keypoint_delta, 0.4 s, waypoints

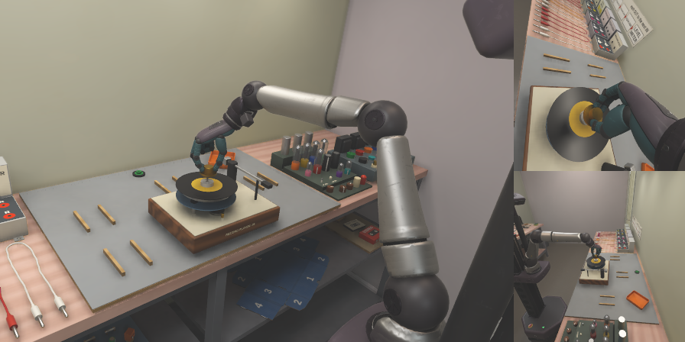R -88 441 978, 0 100 0, -100 0 -10, 20, tips 15 27 124, 24 63 125, 6 62 124, -10 42 56, -22 42 51. Base. Camera 637, 4 41 91, 99 -11 0

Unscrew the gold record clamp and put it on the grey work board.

R533476535487500495516500505t501515496i499492497m500493497r500500500l501500500 B500500500
